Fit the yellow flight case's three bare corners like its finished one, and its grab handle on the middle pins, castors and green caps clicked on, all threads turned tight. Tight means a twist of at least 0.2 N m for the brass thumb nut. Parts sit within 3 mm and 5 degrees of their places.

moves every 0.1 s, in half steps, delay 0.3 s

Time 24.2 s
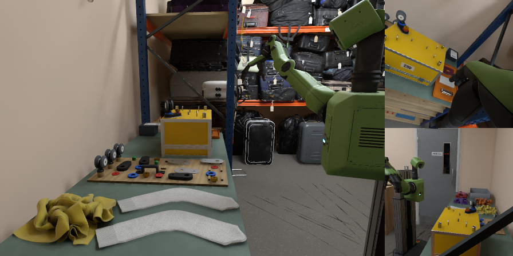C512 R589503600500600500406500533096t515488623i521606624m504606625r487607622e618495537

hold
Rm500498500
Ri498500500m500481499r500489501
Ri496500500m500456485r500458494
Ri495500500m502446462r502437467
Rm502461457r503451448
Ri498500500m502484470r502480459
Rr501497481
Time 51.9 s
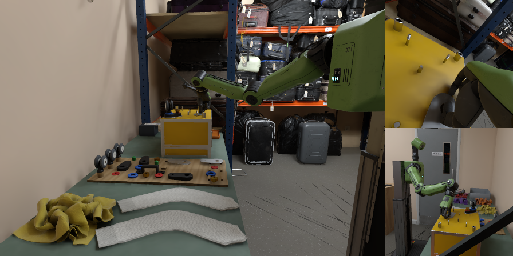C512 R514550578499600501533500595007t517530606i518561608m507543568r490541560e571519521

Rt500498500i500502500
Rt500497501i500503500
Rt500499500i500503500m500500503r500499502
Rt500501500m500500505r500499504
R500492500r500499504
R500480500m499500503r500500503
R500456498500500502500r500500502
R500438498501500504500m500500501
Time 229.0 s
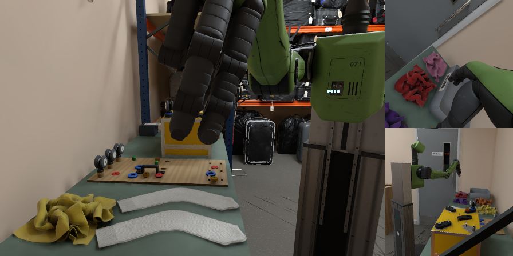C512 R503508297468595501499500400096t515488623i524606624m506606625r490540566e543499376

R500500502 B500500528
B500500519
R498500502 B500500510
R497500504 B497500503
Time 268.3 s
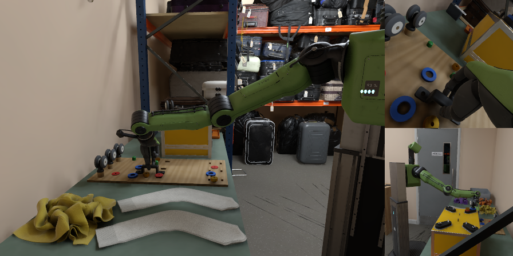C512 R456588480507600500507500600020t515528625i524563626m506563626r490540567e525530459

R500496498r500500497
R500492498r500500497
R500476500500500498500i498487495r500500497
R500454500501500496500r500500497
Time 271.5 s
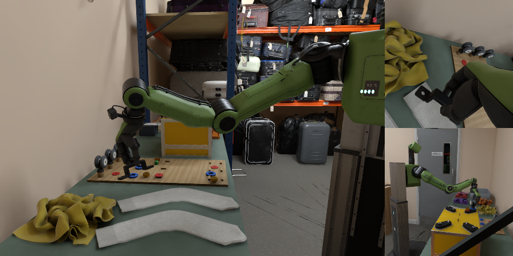C512 R454564422528596493429525566016t515531624i524563625m505562626r490542556e524532439

R513472421493462503500
R513472421493464503500
R515470421493464503500
R517468424495462503500
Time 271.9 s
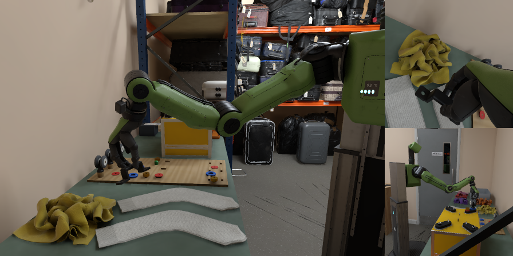C512 R457559405529596497414527542016t515531624i524563625m505562626r490542556e525532431

R521466426495462505500
R523466426495464507500
R522462428495464507500
R524460429497464508500
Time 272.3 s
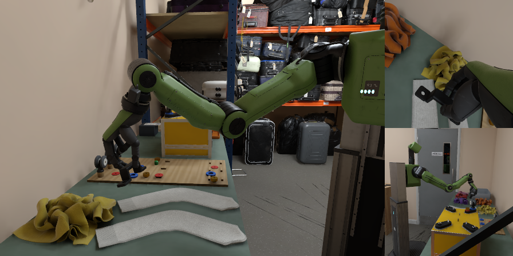C512 R460553388526596501405526515016t515531624i524563625m505562626r490542556e526532422

R526460431497464510500
R528458431497464510500
R530454434496464512500
R530454436496464512500
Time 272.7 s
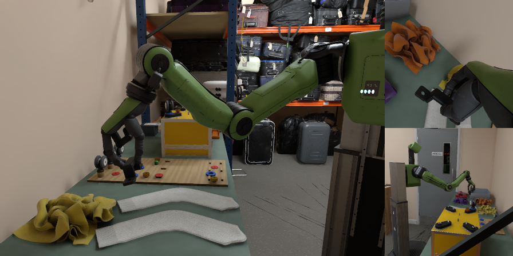C512 R465545373520598505403520487016t515531624i524563625m505562626r490542556e529531413

R531454438498464514500
R533454440498466514500
R534454444498468514500
R531456450498470514500
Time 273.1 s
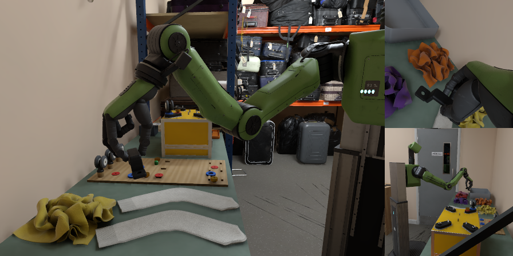C512 R471535359509599507409511461016t515531624i524563625m505562626r490542556e531529405

R523468465499478510500
R515482478499488506500
R507492491t501526489i498486495r500501500
R503496496
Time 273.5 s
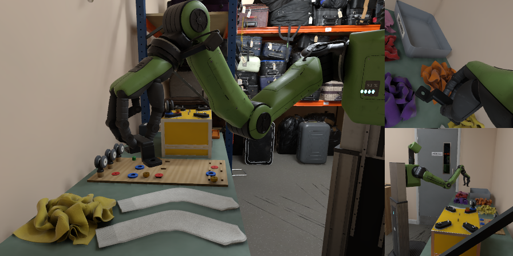C512 R477526348497600506420501440016t515531624i524563625m505562626r490542556e535527398

R500498498500500500500
hold
B500500501
B500500508
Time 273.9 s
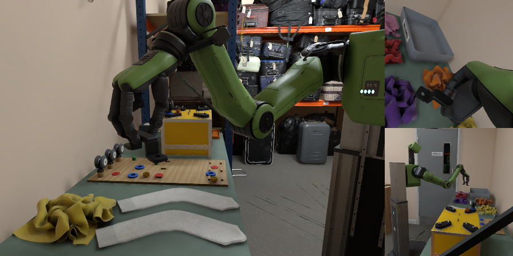C512 R478524347495600506422500437016t514531624i523562625m505562626r490543556e536526396

B500500520
R502500498 B500500535
R503500496 B500500548
R503500496 B500500559
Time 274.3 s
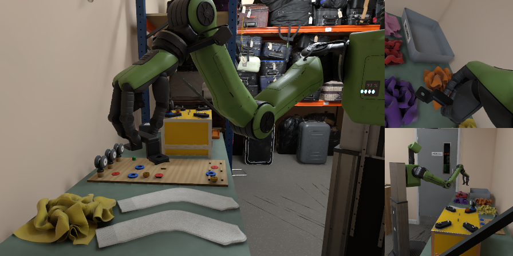C512 R479524344495600506423500436016t514531624i523562625m505562626r490543556e536526395

R502500498 B500500567
R502500498 B500500571
B500500572
B500500572
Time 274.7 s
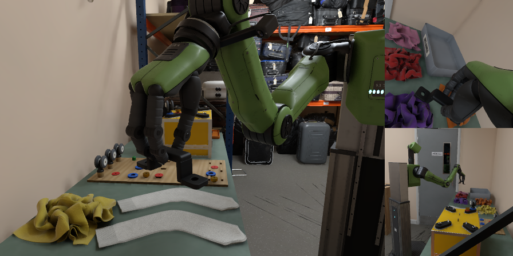C512 R493524320494600505434500425016t514531624i523562625m505562626r490543556e541526381

B500500568
B500500560
B500500551
R500498502 B500500539
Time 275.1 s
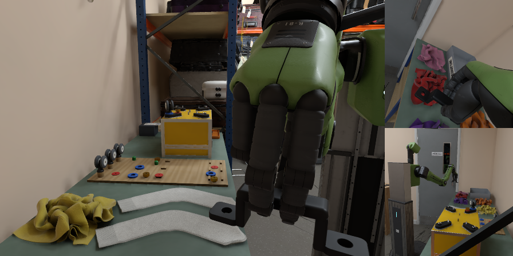C512 R520524290494600503452500412016t514531624i523562625m505562626r490543556e553526360

R498498502t503526490 B500500525
B500500511
R498500502 B496500502
B488500499
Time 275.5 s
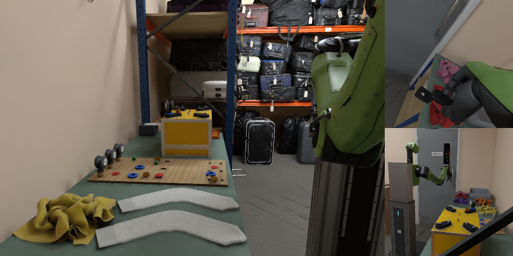C512 R540524274493600502465500406016t514531624i523562625m505562626r490543556e563526347

B478500499
B469500499
B460500500
B453500500
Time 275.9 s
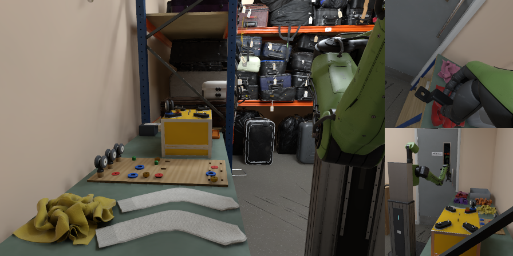C512 R541525276493600503465500406016t514531624i523562625m505562626r490543556e565526348

B446500500
B441500500
B436500500
B433500501
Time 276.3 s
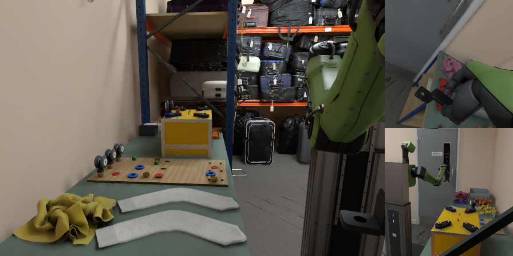C512 R546524294493600502465500406016t514531624i523562625m505562626r490543556e570526364

B432500501
B431500500
B432500500
B434500500
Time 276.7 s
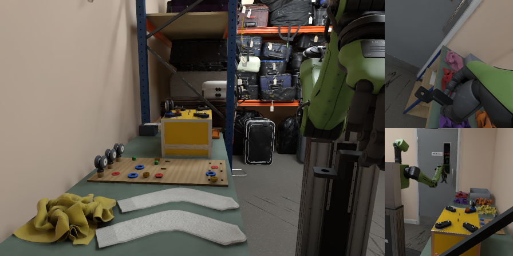C512 R554524322493600502465500406016t515531624i523562625m505562626r490543556e577526390

B437500500
B442500500
B449500501
B455500501
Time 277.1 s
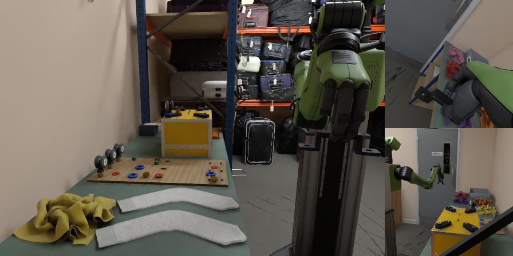C512 R561524350493600502465500406016t514531624i523562625m505562626r490543556e585526419

B462500500
B471500500
B480500500
B490500500
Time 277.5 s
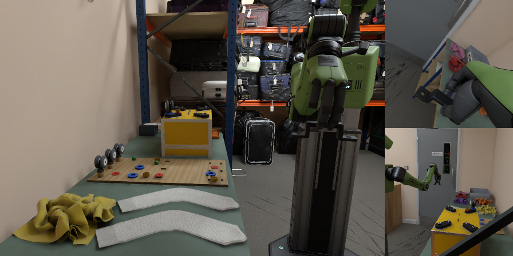C512 R567524371493600502466499406016t514531624i523562625m505562626r490543556e591527441

B498500498
B501500493
B500500485
B500500476
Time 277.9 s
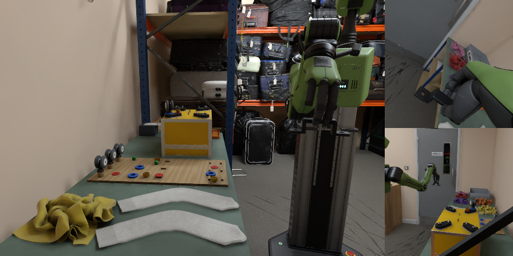C512 R569524379493600502466499406016t515531624i523562625m505562626r490543556e593527450

R499496506 B500500468
B500500460
R498500500 B500500454
B500500448
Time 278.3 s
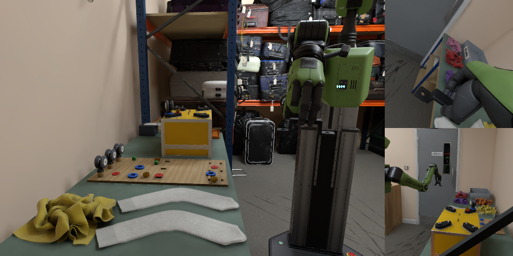C512 R561524384493600503461500408016t515531624i523562625m505562626r490543556e590526453

B500500442
B500500436
R500500502 B500500431
B500500427
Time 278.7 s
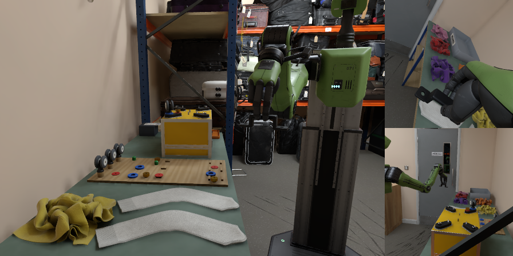C512 R541524401493600504448500415016t515531624i523562625m505562626r490543556e581526465

B500500424
B500500421
B500500419
B500500417
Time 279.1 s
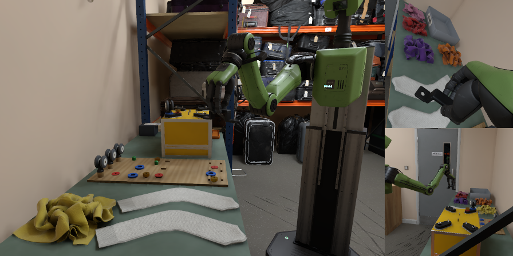C512 R517524431494600505431500428016t515531624i523562625m505562626r490543556e570527484

B500500418
B500500418
B500500419
B500500421
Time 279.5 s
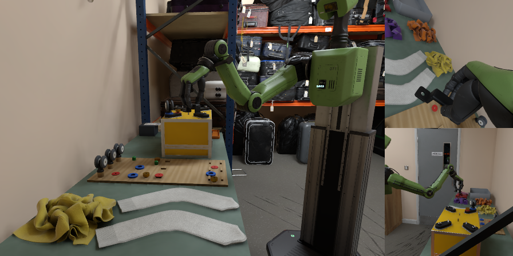C512 R498524471496600506415500447016t515531624i523562625m505562626r490543556e562527510

B500500424
Rt504526490i498486495m500485493 B500500428
B500500432
B500500436
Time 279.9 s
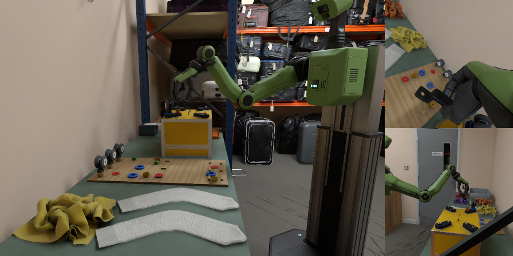C512 R490524514497600507405500469016t515531624i523562625m505562626r490543556e561527536

B500500442
B500500449
B500500455
R500498498 B500500462
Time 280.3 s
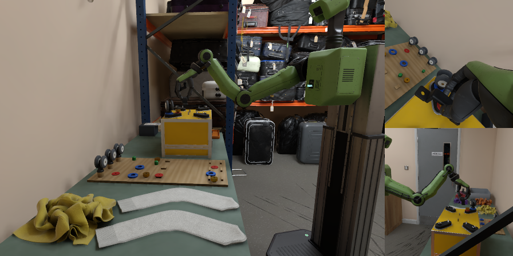C512 R491524551499600508401500489016t516531624i524562625m506562625r490543556e565527559

B500500470
R500500498 B500500478
B500500486
R498500498 B500500493
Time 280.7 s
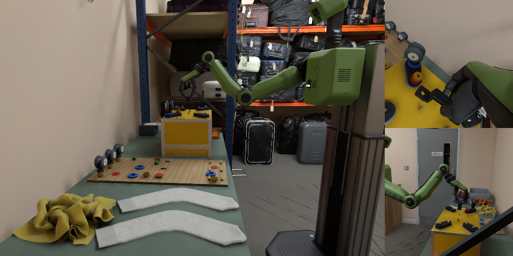C512 R496524575500600508400500503016t516530624i524562625m506562625r490543556e572526575

hold
hold
R497508495
R495516491498500500500
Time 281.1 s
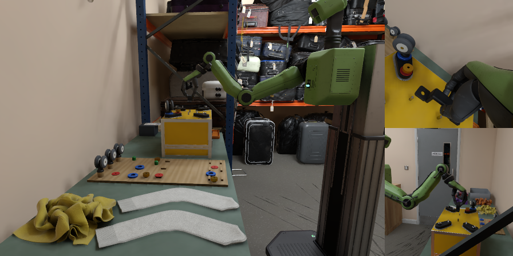C512 R497524580500600508400500506016t516530624i524562625m506562625r490543556e573526577

R496520487
R495518489498500500500
R497510493
hold
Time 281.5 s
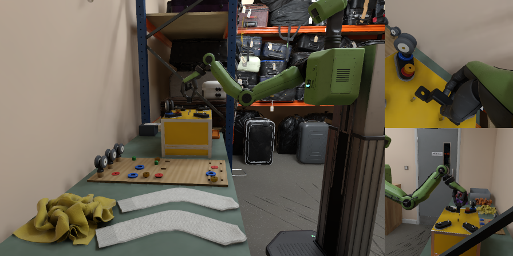C512 R496526578500600507400500506016t516530624i524562625m506562625r490543556e573527577

R500500500
Rt502526491m499486494
hold
hold
R502500502
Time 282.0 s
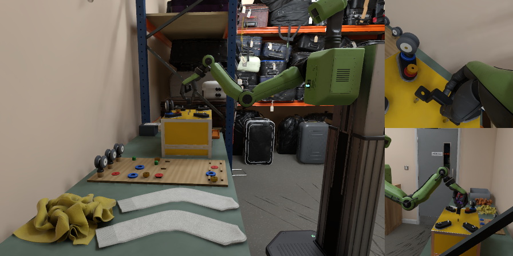C512 R496528577500600506400500506016t516530624i524562625m506562625r490543556e574528576

hold
R500504500
R500508500t502527490
R500518500
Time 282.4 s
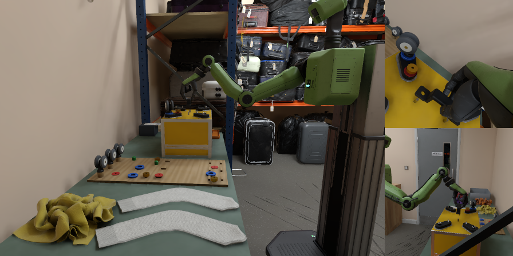C512 R496528577500600506400500506017t516530624i523562625m506561625r490543556e574528576

R500526502502500500500
R500528502502498500500
R500526502
R500522500
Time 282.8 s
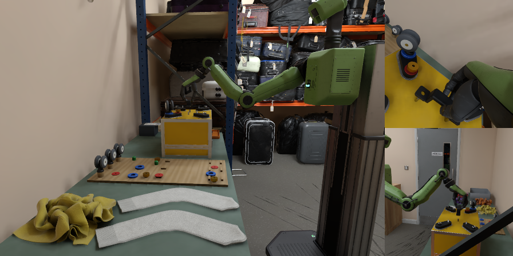C512 R496531578500600506400500506016t515530624i523562625m506561625r490543556e575530576

R500516498
R500510498
R500506498
R500504500
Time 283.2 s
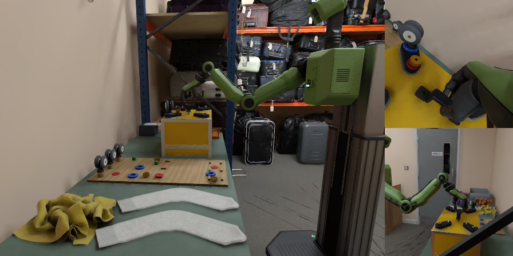C512 R496537578500600507400500505016t515530624i523562625m506561625r490543556e576533576

hold
hold
R500498500
hold
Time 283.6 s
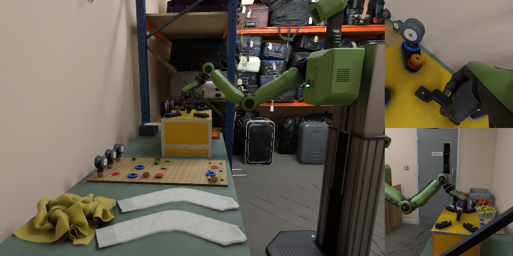C512 R496538578500600507400500505016t515530624i523562625m506561625r490543556e577534576

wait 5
R502500502t501527490m500487494
hold
R500500500
R500500502
hold
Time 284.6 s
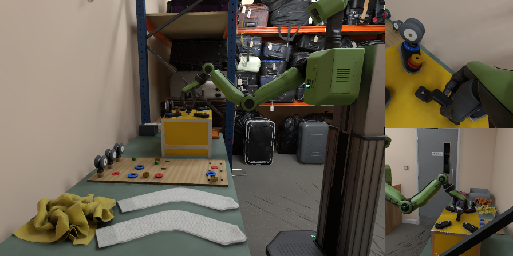C512 R496538578500600507400500505016t515530624i523562625m506561625r490543556e577534576

R502504500
R500510500500500500500
R500514500
R500512500
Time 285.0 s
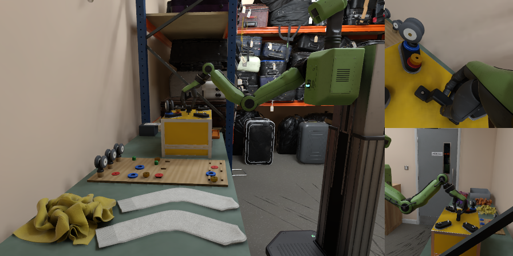C512 R496538578500600507400500505016t515530624i524562625m507561625r490543556e577534576

hold
hold
hold
hold
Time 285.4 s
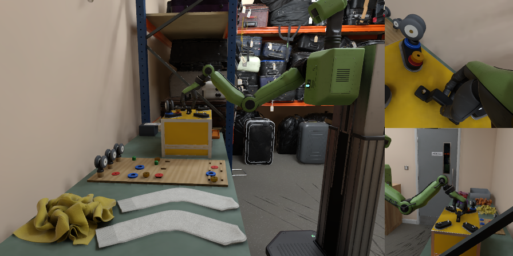C512 R496540578500600507400500505016t515530624i524562625m507561625r490543556e578536576

hold
Rt500514496i499493498m499493497
Rt499500500i500499500m500499500
Rt500499500i500501500m500501500
Rt500498500i500503500m500503500
Rt500497500i500504500m500504500
Rt500494500i500507500m500508500r500499502
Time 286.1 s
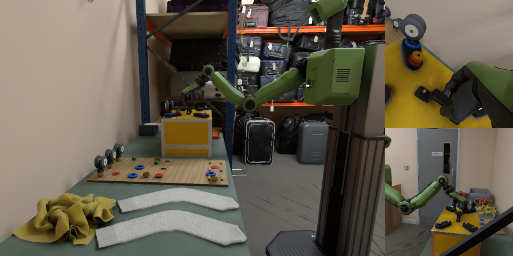C512 R496540578500600507400500505018t515529625i524562625m506562626r490543556e578536576

R500500498t500496500i500505500m500506500r500499505
Rr500499505
Rr500499506
Rr500499505
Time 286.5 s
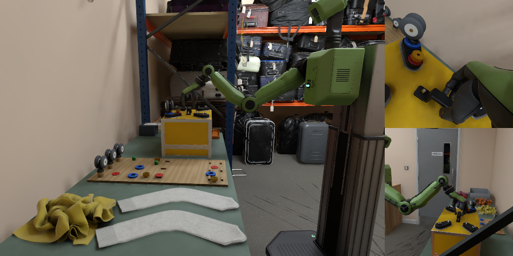C512 R496541578500600507400500505027t515525625i524567625m507567626r490543556e578536577

R500492500r500499504
R500478500
R500466500
R500460500
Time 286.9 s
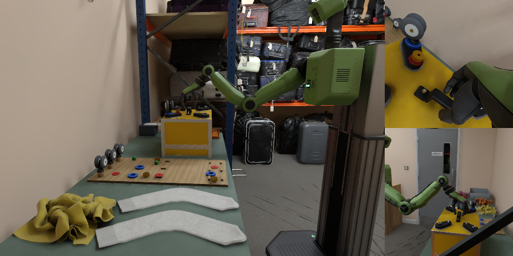C512 R496541578500600507400500505033t515523625i524570625m507571626r490541564e578536576

R500468500
R500484500
hold
hold
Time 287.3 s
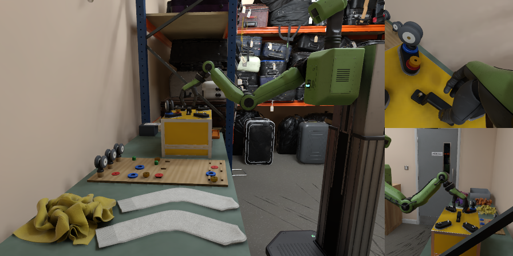C512 R496534578500600507400500505033t515523625i524570625m507571626r490540566e576532576

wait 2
Ri500502501m500499499
Rt500492501i499511502m499491494
Rt500480502i496523502m498480479
Rt500471499i495529498m499475461
Rt500474497i494523496m501484460
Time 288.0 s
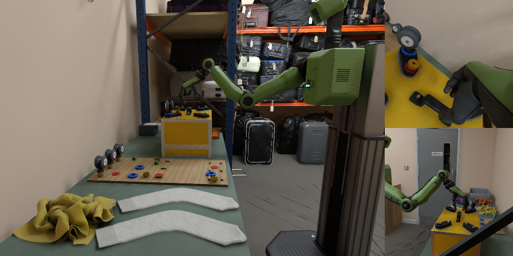C512 R496532578500600507400500505033t515523625i524571625m507570625r490540566e575531576

Ri495512497m501496477
Rm501498491
Rm500500495
Rm500500496
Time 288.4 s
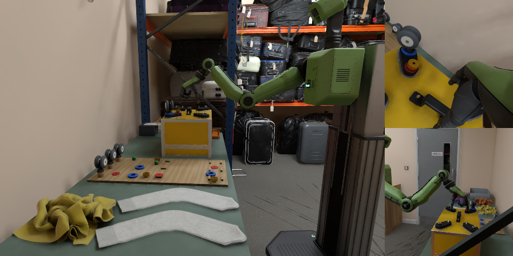C512 R496532578500600507400500505063t515495625i519602625m506544586r490540566e575531576

R500492500t500509501i499489501
R500476500t500511501i499483498
R500460500t500513500i500485495
R500454498t500511496i501486485
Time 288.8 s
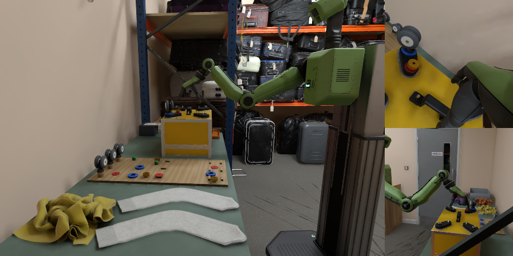C512 R496532578500600507400500505071t515488623i516605624m506544575r490540566e575531576

R500460498500500500500t500512489i501488486
R500478500t501512484i500496493
Rt501509487i501498497
R500500500t499502500i500497498
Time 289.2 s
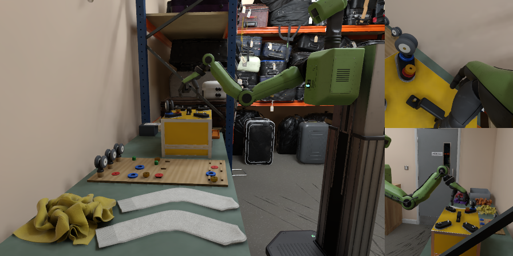C512 R496525578500600507400500505045t515504623i515584618m506544574r490540566e573526576

Rt499496503i500501499
Rt500502497i500499499
Rt501511493i501493497m500500498r500500498 B500500507
Rt501517492i502486495m500500497r500500497 B500500519
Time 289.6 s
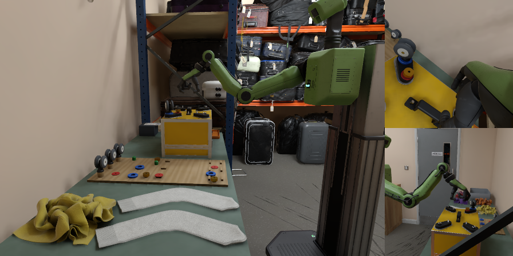C512 R496522578500600507400500505029t516516609i516577608m506544574r490540566e572524576

Rt500500499i500500501m500500501r500500501 B500500532
R499500496t500493501i499507502m500500502 B500500544
R499500496 B500500554
B500500563
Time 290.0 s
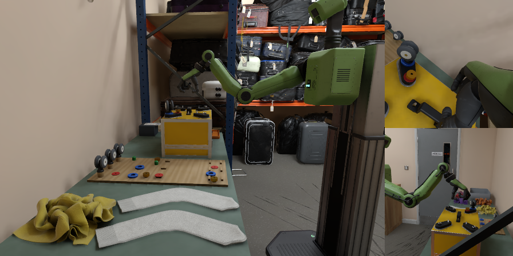C512 R495522574500600507400500503017t516524605i517569605m506544573r490541564e571524574

R500500498500500500500 B500500568
B500500573
B500500576
B500500576
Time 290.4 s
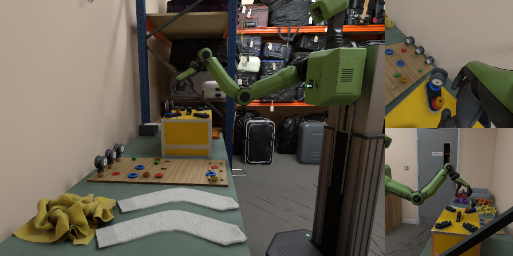C512 R489522541499600506401500484027t516518606i516576607m506544574r490541566e563524552

B500500574
B500500570
B500500565
B500500556
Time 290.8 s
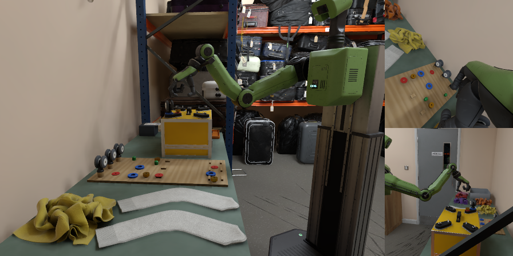C512 R490522505498600506406500465027t516518606i516576607m506544574r490541566e561524534

B500500546
B500500535
R500498502 B500500523
B500500510
